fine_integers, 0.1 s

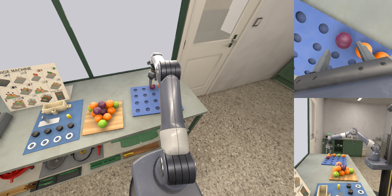R 693 -131 98, 7 5 -100, 58 -81 0, 69. Base. Camera 17 130 704, 63 -19 -75, -29 -96 0
69290,-13057,9762,-29638,-9506,-1346,6950,0,0,0

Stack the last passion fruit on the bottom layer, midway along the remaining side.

69458,-13503,8976,-29622,-9549,-1415,6950,-7,15,-1
